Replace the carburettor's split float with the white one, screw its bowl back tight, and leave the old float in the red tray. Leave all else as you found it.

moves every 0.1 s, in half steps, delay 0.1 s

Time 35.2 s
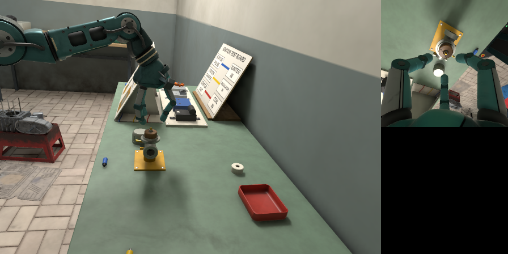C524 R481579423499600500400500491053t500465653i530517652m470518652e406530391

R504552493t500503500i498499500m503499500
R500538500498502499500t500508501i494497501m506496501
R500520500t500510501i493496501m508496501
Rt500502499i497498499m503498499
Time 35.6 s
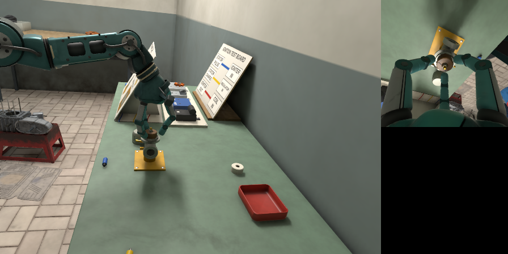C524 R482588422499600500400499492042t500471653i525514652m475515652e406530389

Rt500508497i489494496m511494496
Rt500509496i487493494m512493494
R499488502m511494496
R499462502i489494496
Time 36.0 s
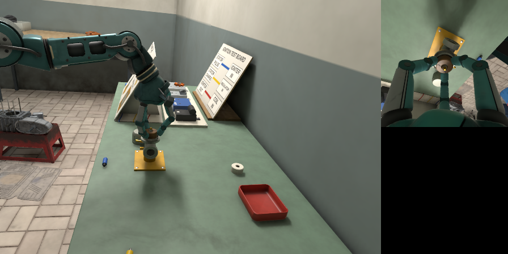C524 R482587422500600500400500493031t500476651i521512651m480512651e406530389

R498438495502502497500
R495430476503508490500t500509497i487493495m512493495
R490440456504514484500t500510497i486492494m513492494
R488466440506518478500t500511496i484491493m515491493
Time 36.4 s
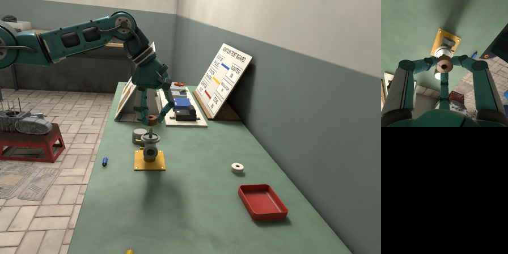C524 R481575418505600502400505497031t500476652i521512652m480512651e404531388

R485490432507522474500
R487500429508524473500
R488500427507524474500i484491492
R487500421508526477500
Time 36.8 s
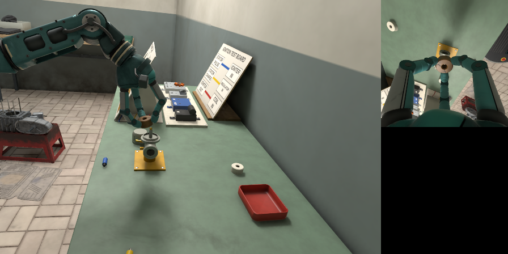C524 R479572404525597505404524514031t500476652i521512652m480512651e390536380

R485500416509528480500
R485500409509532484500t500510496i486492493m513493494
R485500404507534488500t500511495i484491492m515492493
R486500403504536493500
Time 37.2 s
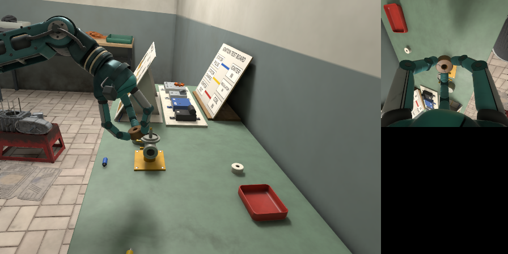C524 R476572385539592505414535536031t500476652i521512652m480512651e377538374

R488498404504538497500
R488498404503538499500
R488498404502538501500
R487498405503536499500
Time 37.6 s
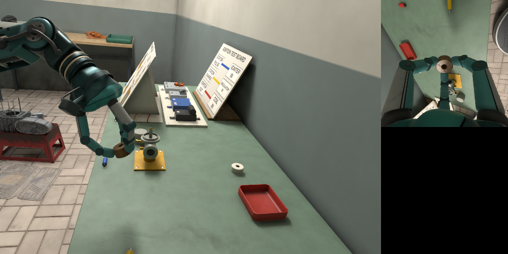C524 R473571361541591496430535562031t500476651i520512652m480512651e372538373

R488498404502536497500
R487498405502536497500
R489498414502534497500
R491498431499528497500
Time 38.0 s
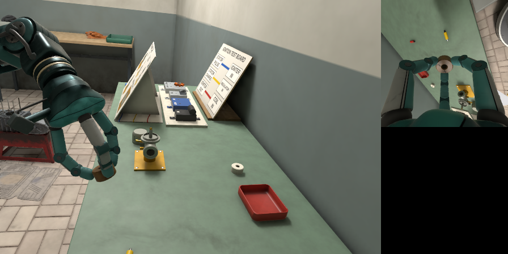C524 R470571343542590488447534578031t500476651i520512652m480512651e373538373

R494500453499520497500
R497500480t500510496i486492493m513493494
Rt500507497i489494495m510495496
hold
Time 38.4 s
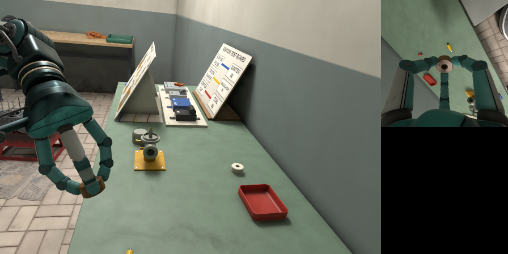C524 R469571334541590484457535583031t500476652i521512652m480512651e375538373

R500500500
Ri489494495 B502500500
B509500503
B520500508
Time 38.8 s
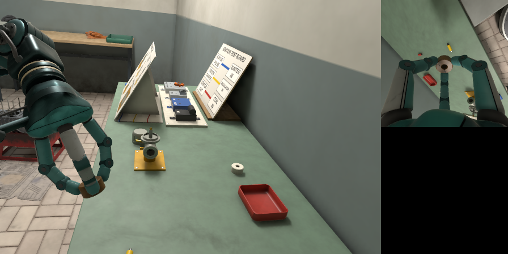C524 R470571334541589483458535583031t500476652i521512652m480512652e376538373

B532501517
B542501525
R509504505 B551502528
B558503530
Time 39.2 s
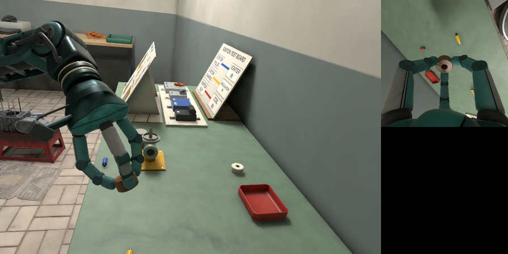C524 R485571340542589485455535582031t500476651i521512652m480512652e387538376

B563503531
B565503529
B565504528
B563504526
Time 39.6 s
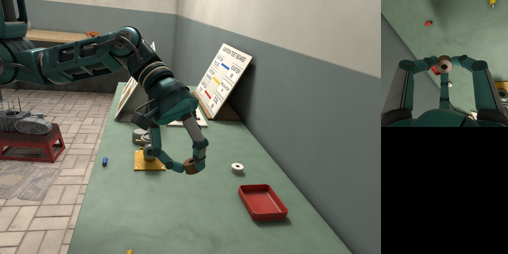C524 R517571361543590489447535577031t500476651i521512652m480512652e418538389

B559503522
B552503517
B543502515
B533502510
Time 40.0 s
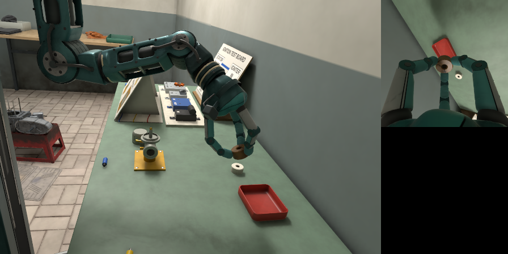C524 R540571378543590491442535574031t500476651i521512652m480512652e439538399

B522502505
B510502501
hold
hold
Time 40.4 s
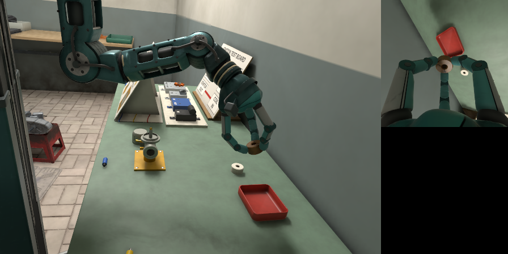C524 R545571382543590491442535573031t500476651i521512652m480512652e444538401

hold
hold
hold
hold
